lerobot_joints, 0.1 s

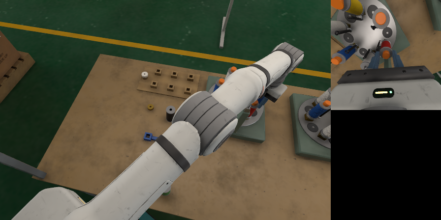R joints 10 72 36 0 72 -2, 803 -137 969, 0 -1 -100, -14 -99 1, 36. Torso joints 611. Base. Camera 269 -116 1605, 40 31 -86, 60 -80 -1
{"j1.pos": 10.3, "j2.pos": 71.6, "j3.pos": 36.5, "j4.pos": -0.3, "j5.pos": 72.0, "j6.pos": -2.2, "grip.pos": 32, "t1.pos": 610.7, "forward.pos": 0.0, "left.pos": 0.0, "turn_left.pos": 0.0}

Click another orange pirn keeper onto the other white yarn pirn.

{"j1.pos": 10.3, "j2.pos": 70.0, "j3.pos": 37.1, "j4.pos": -0.3, "j5.pos": 72.9, "j6.pos": -2.2, "grip.pos": 32, "t1.pos": 610.8, "forward.pos": -0.2, "left.pos": 0.0, "turn_left.pos": 0.0}
